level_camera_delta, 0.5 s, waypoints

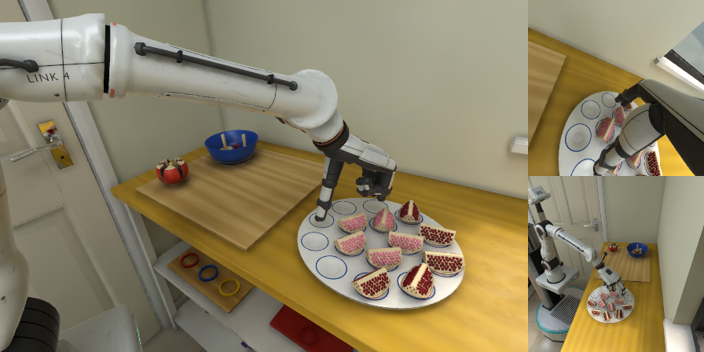R 166 373 523, -1 100 0, 90 1 44, 136, tips 21 -16 175, 34 148 177, 9 149 178, -14 57 94, -30 56 85. Base. Camera 452, -4 48 88, 100 9 0

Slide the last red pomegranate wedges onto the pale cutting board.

R459471523500500500475t500517501i500484501m500482500r500500500l500500500 B500500500
